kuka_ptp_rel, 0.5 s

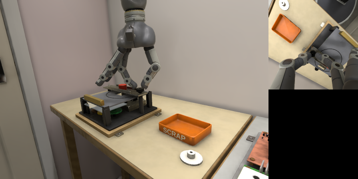R joints 25 16 15 106 -23 69 -140, 546 -111 924, 0 0 -100, -37 93 0, 11, tips 0 -18 176, 30 121 161, 0 16 178, -30 121 160. Torso joints 625. Camera 138 -383 1028, 79 56 -25, 57 -82 -7

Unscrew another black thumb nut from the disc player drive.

PTP_REL {A1 -6.68, A2 0.19, A3 -7.80, A4 -0.68, A5 2.61, A6 0.28, A7 51.87}
GRIP(12.6)
SET_thumb({thumb_x 0.0, thumb_y 1.4, thumb_z 0.5})
SET_index({index_x 0.0, index_y 1.0, index_z -0.3})
SET_ring({ring_x 0.0, ring_y 0.8, ring_z -1.0})
